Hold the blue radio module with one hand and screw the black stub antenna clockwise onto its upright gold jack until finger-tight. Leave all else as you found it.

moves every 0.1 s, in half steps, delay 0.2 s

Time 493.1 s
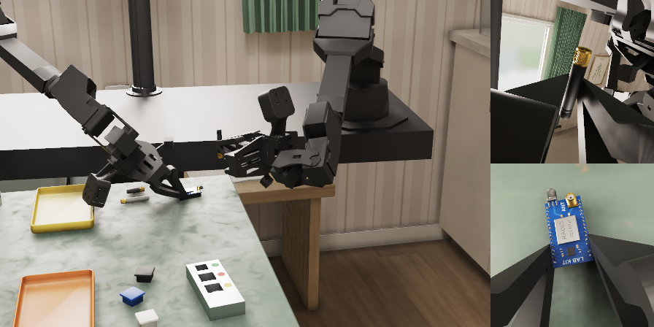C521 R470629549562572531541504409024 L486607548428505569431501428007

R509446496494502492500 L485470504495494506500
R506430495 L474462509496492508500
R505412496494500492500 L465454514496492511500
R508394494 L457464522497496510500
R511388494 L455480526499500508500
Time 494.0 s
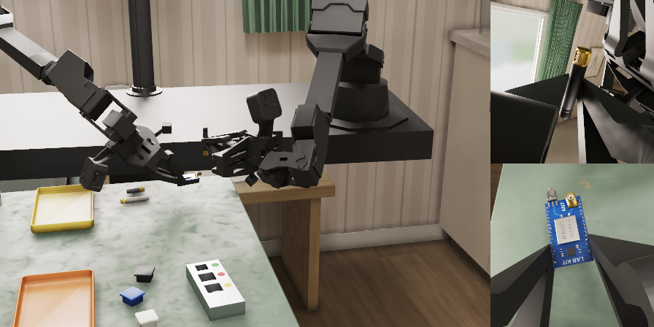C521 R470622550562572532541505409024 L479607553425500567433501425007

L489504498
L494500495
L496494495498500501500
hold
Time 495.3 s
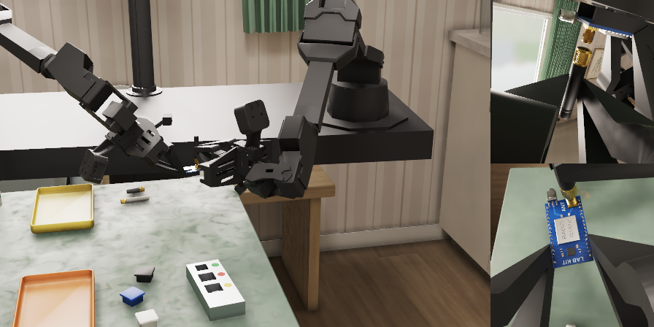C521 R470619550562572532541505409024 L476612556427499569431502427007

L497492500494502505500
L500494500489502508500
L498498501
L498498501
L498498501
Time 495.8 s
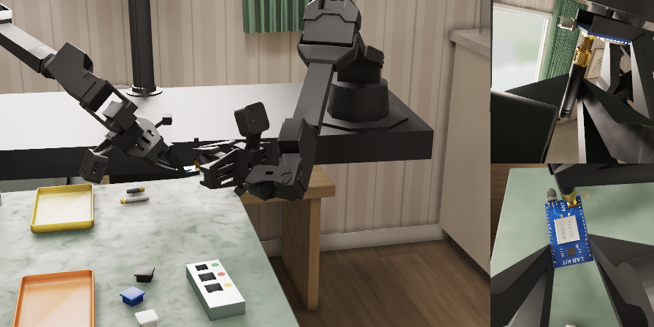C521 R470619550562572532541505409024 L476612556427499569431501427007

hold
hold
L498496501497502500523
hold
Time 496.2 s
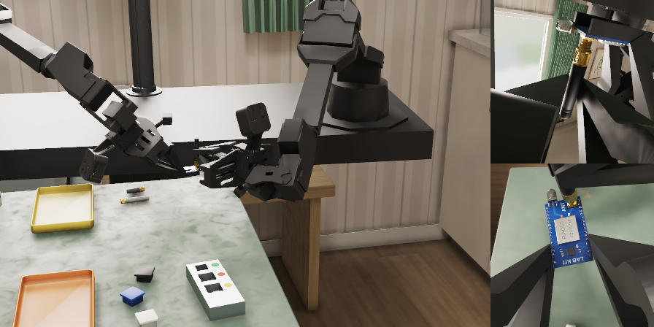C521 R470619550561572532541504409024 L476613556428499569431498428007

hold
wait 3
R508474494497500492500 L501480492495498504500
R505504496499502496500 L505470484492496503500
R505524496 L511466474492494503500
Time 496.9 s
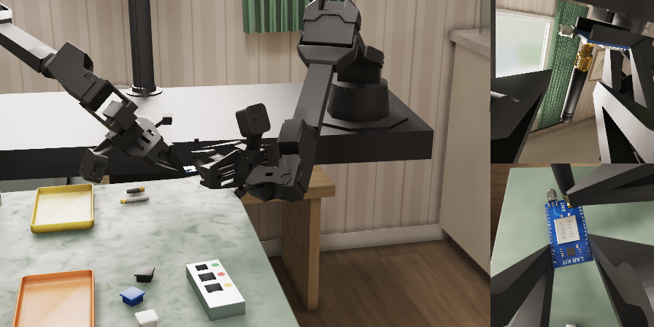C521 R470619550561572531541504409024 L476613556428500569431499428030

R505542496 L518464467492490499500
R505542496498502497500 L518462464489492486500
R505532494 L514460469487496470500
R507518492 L506456481487500450500
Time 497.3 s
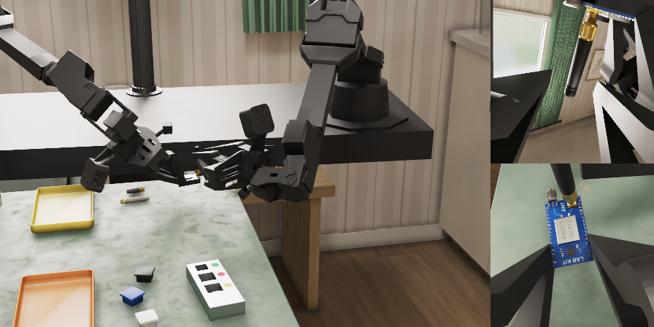C521 R470624550562572531541504409024 L478613554426500568432500426030

R508508494499500496500 L497454490486500435500
R508500494 L492454493485498424500
R510492493 L489454496483494420500
R507494492 L489456496480488420500
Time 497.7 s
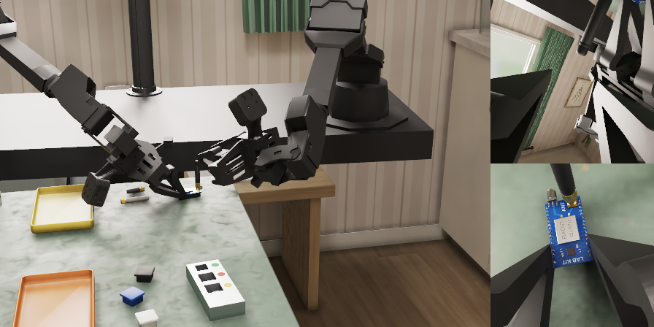C521 R470629549562572531541504409024 L480612552429523567436521426030

L492458496476484421500
L495458494472478423500
L495456494469472426500
L495456494466466431500
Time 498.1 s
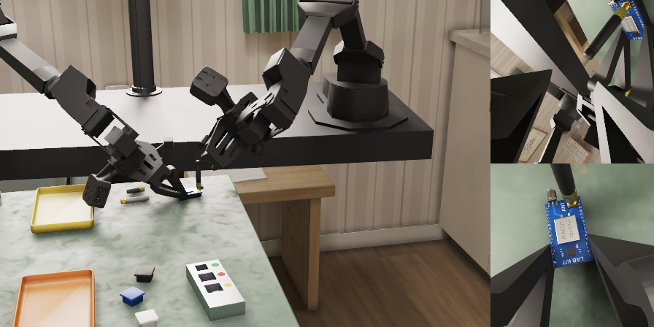C521 R470629549563571531541503409024 L479611552445557561457544421030

L495454494461462434500
L495456494457460440500
L494460495454458442500
L490464497450456447500
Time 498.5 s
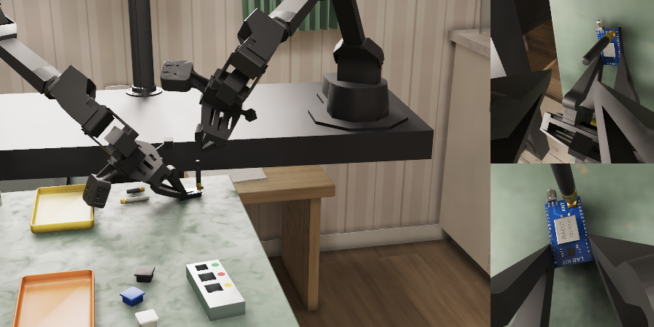C521 R470629549563571531541503409024 L479609552465584542493543410030

L488468501447454452500
L487474502450460463500
L487480500457470472500
L493498498471482482500
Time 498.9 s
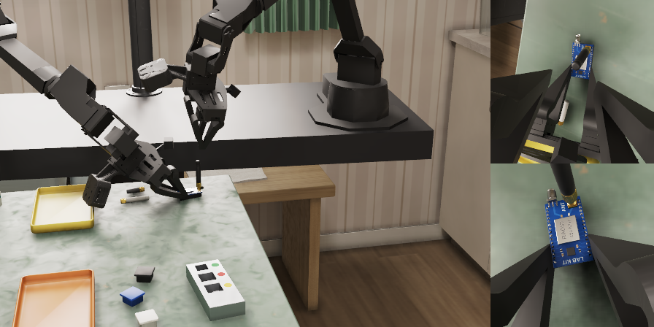C521 R470629549563571531541503409024 L478608552488598515529517406030

L499510496483490488500
L501508494
L500504497496500498500
L499500498
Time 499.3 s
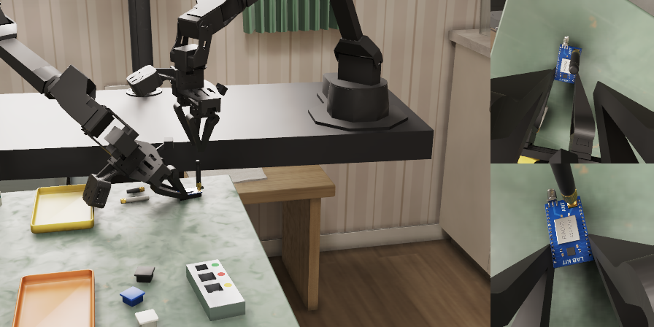C521 R470629549563571531541503409024 L477610553500600500540500408030

hold
L497496500498500501496
L497502500497500500500
L497508500494500499496
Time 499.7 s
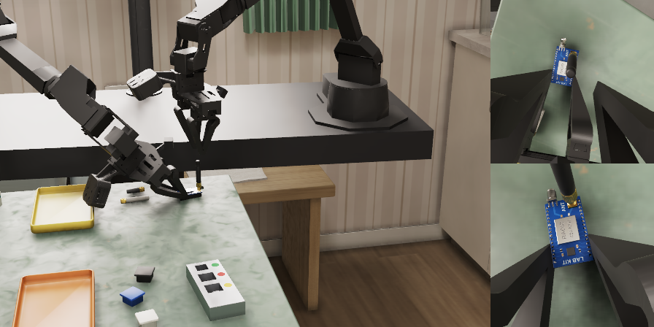C521 R471629549563571531541503409024 L477611553500600500540499408029

L496516501493500498500
L496522501
L496524501
L497522500
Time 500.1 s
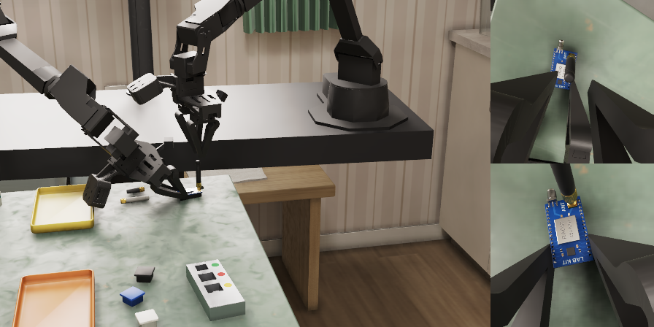C521 R471629549563571531541503409024 L478614553502600498541497409022

L499516498
L496510498
L496504498
hold
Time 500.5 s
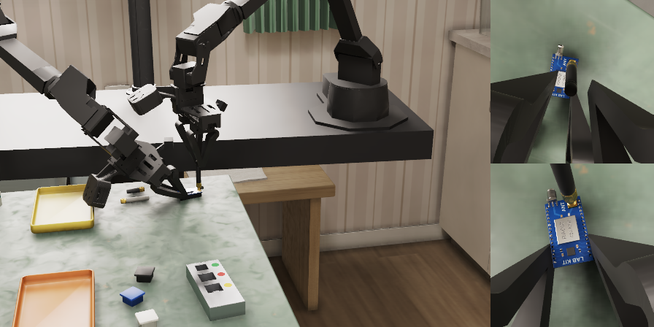C521 R471629549563571531541503409024 L478618553502600497540497409022

hold
hold
L497494500497500500477
hold
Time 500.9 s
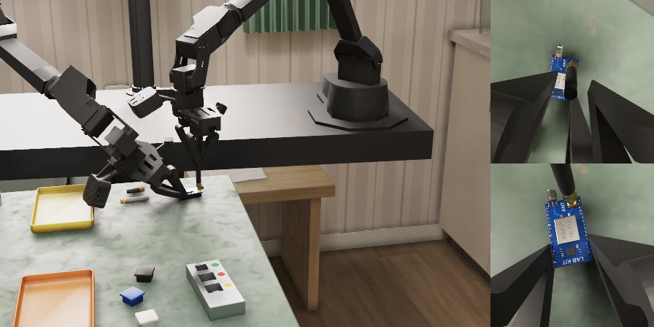C521 R471629549563571531541503409024 L477619553502600497540497409022

hold
L498494497498500501500
L498494497498506501500
L498494497498540501500
L498494497500582500500
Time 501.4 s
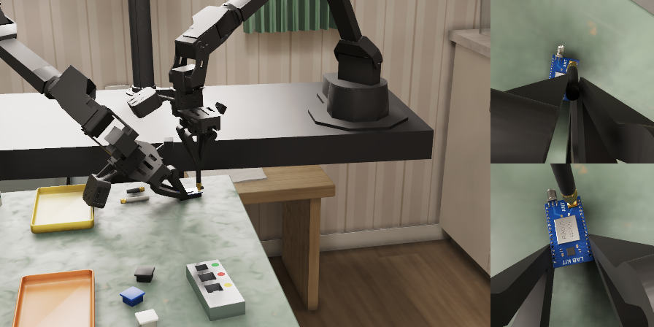C521 R471629549563571531541504409024 L477619553503600497540496409007

L498494497500612497500
L498492497500622497500
L496492498500624497500
L496492498500626497500
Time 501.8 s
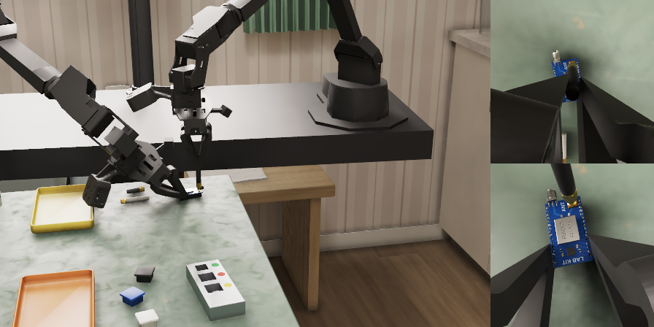C521 R471629549563571531541504409024 L477619553502600497495497400007

L498492497500626497500
R504492495 L498492497500626497500
L498492497500626497500
L496492495500626497500
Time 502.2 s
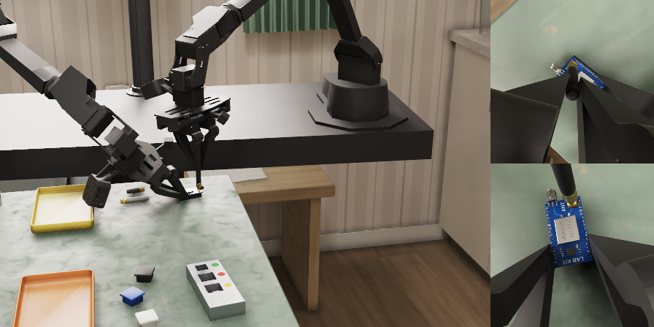C521 R471629549563571531541504409024 L477619553503600497429500430007

L496492495500626497500
L496492495500624497500
L496490495500624497500
L496488495499618498500
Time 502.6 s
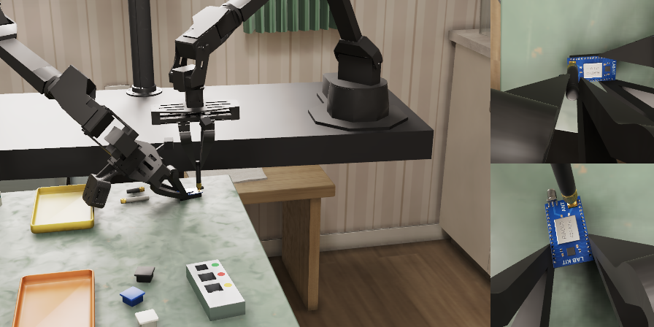C521 R471629549563571531541504409024 L477619553503600497400503496007

L495486494500584500500
L495486494498544501500
hold
hold
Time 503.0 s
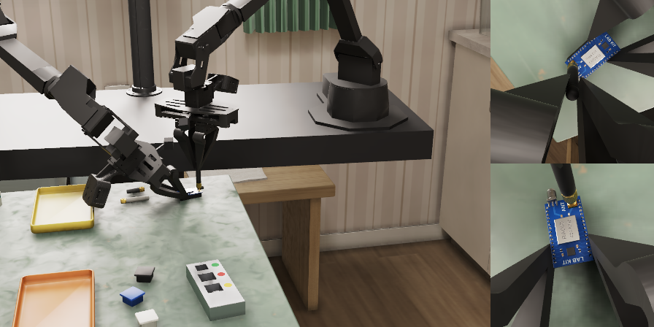C521 R471629549563571531541504409024 L478619553503600497417504555007

L495486494497502502510
L495486494497502502509
hold
hold
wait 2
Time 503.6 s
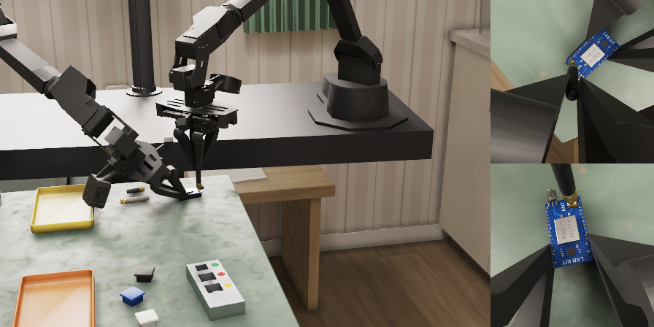C521 R471629549563571531541504409024 L478619553503600497418504557009

L495486494496476505500
L496486495495432506500
L496486495495388506500
L498488497495366506500
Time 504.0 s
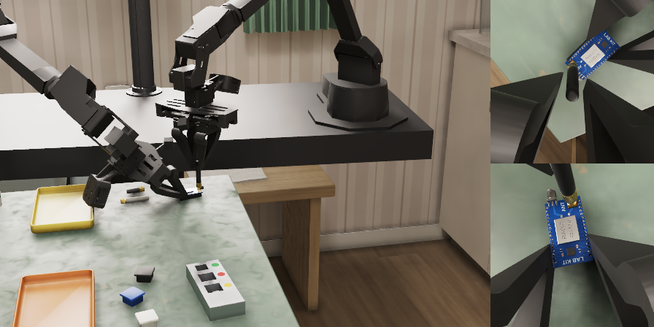C521 R471629549563571531541504409024 L478619553503600497415504552016

L498486497495360506500
L496486495495360506500
L496486495493360508500
L496486495493360508500
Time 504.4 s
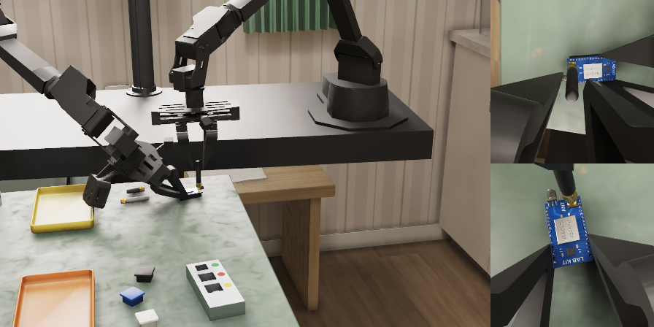C521 R471629549563571531541504409024 L478619553503600497403502478016

L494486495493360508500
L495486496494362509500
L495486496494362509500
L495486496494360509500
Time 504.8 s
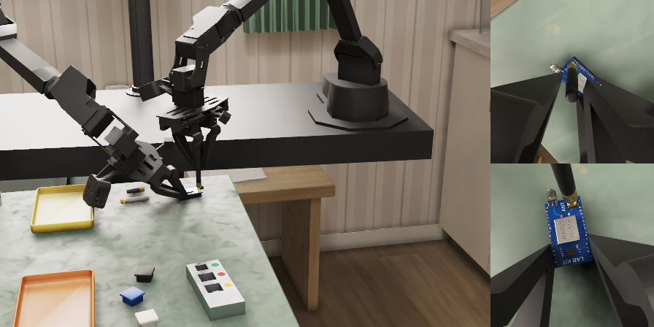C521 R471629549563571531541504409024 L478619553503600497451499413016

L495486496495358506500
L495484496495360506500
L495484496495360506500
L494484495493360508500
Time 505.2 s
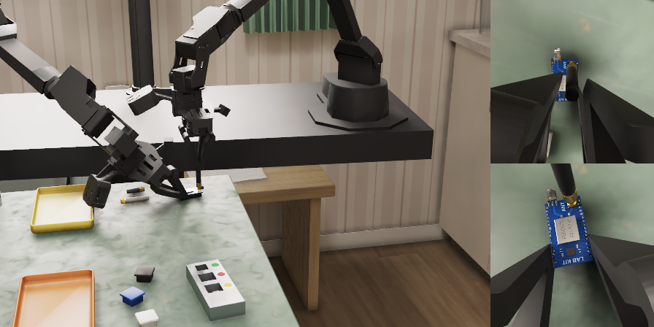C521 R471629549563571531541504409024 L478619553503600497532496405016

L494484495493360508500
L494484495493360508500
L494484495493362508500
L494484495493360508500
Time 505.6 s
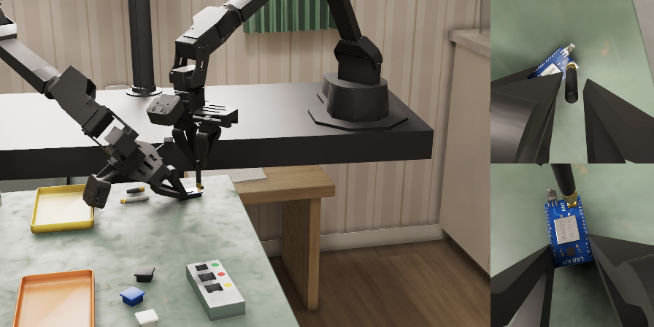C521 R471629549563571531541504409024 L478619553503600497592496461016

L494484495493360508500
L494484495493360508500
L494484495493360508500
L494484495493360508500
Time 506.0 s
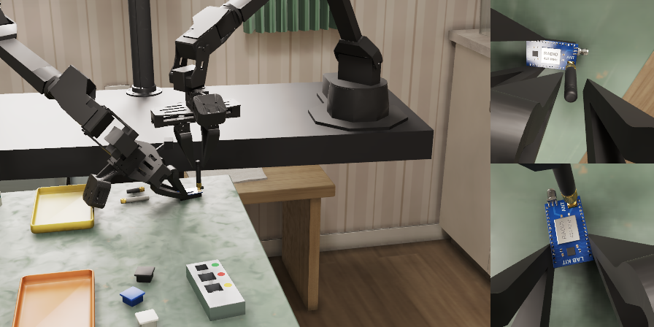C521 R471629549563571531541504409024 L478619553503600497591498542016

L494484495493360508500
L494484495493360508500
L494484495493362508500
L494484495493362508500
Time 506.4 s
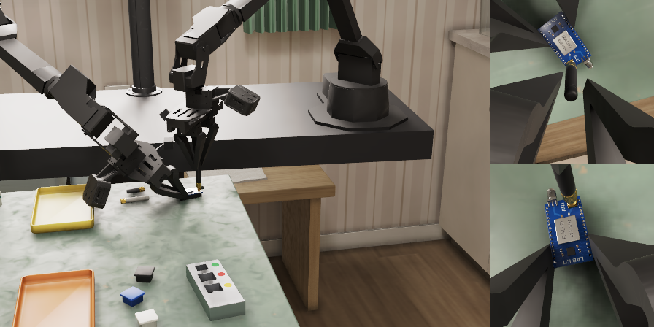C521 R471629549563571531541504409024 L478619553503600497530502595016

L494484495493386508500
L494484495495428506500
hold
hold
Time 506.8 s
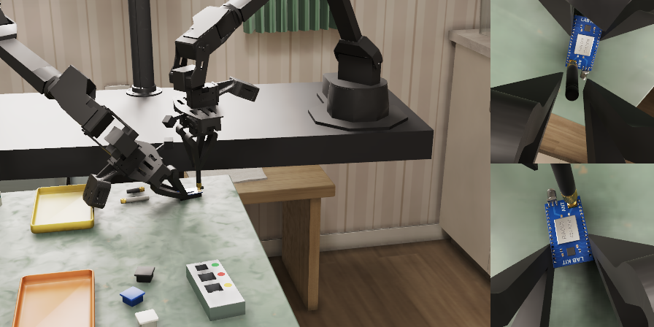C521 R471629549563571531541504409024 L478619553503600497456504590016

L494484495497498502484
hold
hold
hold
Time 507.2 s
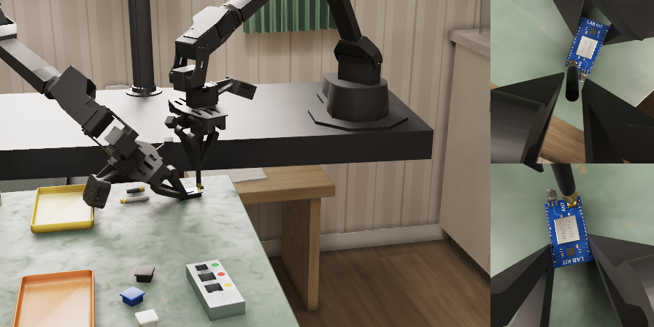C521 R471629549563571531541504409024 L478619553503600497450504586007

L494484495497526502500
L494484495498570501500
L494484495500612500500
L494484495500634500500
L494484495499638498500
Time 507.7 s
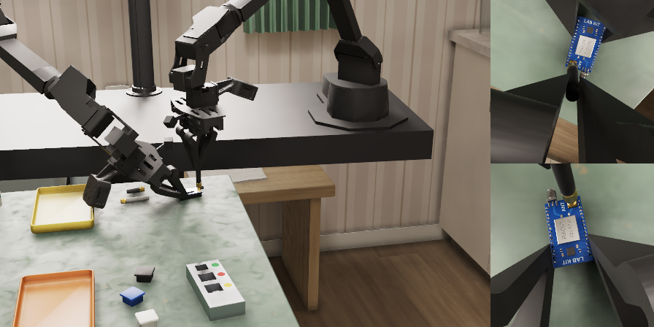C521 R471629549563571531541504409024 L478619553503600497462504592007

L494486495499640498500
L492486496499640498500
L493486498500642497500
L493486498500640497500
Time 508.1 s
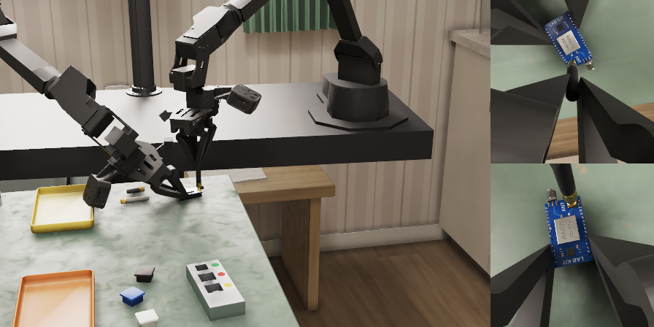C521 R471629549563571531541504409024 L478619553503600497540501592007

L493486498500642497500
L493484498500642497500
L493484498500642497500
L495486496500642497500
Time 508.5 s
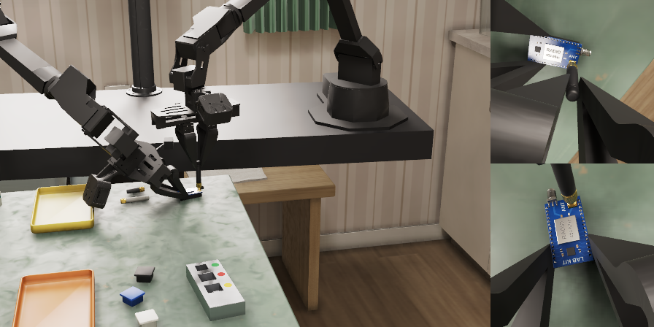C521 R471629549563571531541504409024 L478619553503600497595498532007

L495486496500640497500
L495486496500640497500
L495486496500640497500
L495486496500642497500
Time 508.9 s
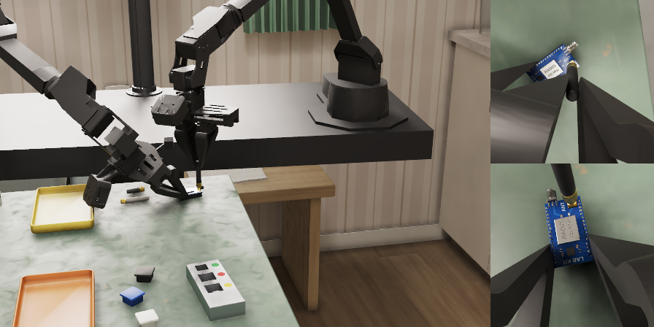C521 R471629549563571531541503409024 L478619553503600497587496451007

L496486495500642497500
L496486495500640497500
L496486495500640497500
L496486495500640497500
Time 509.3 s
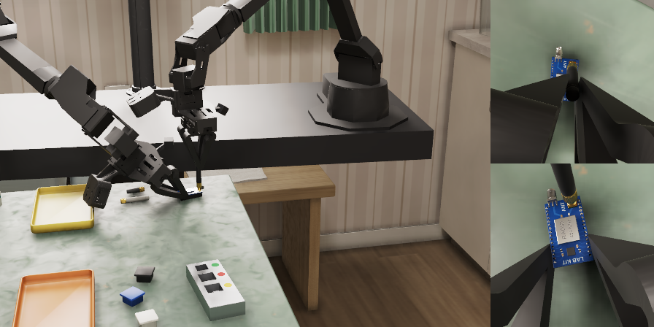C521 R471629549563571531541503409024 L477619553503600497522497402007

L496486495500642497500
L496486495500640497500
L496486495500640497500
L496486495500640497500
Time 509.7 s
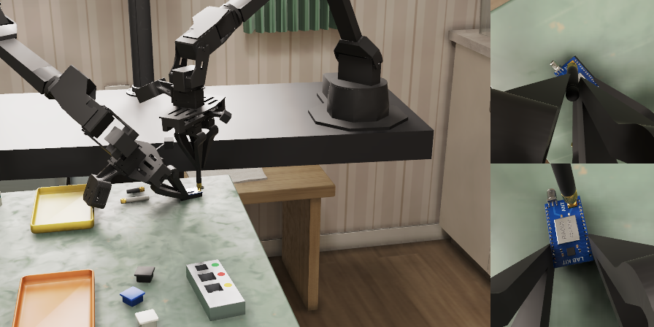C521 R471629549563571531541503409024 L477619553503600497442499419007

L496486495500642497500
L496486495500640497500
L495486496500640497500
L495484496500616500500
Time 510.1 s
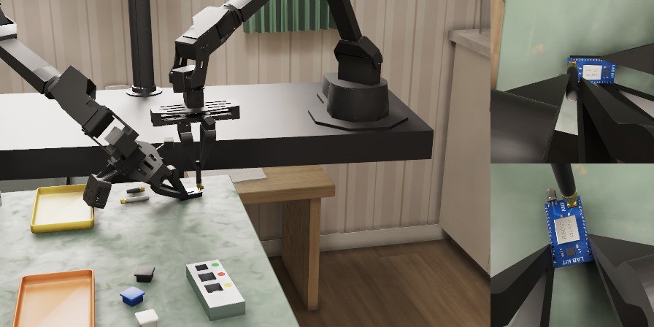C521 R471629549563571531541503409024 L478619553503600497401502488007

L495484496498572501500
hold
hold
L495484496497502502510
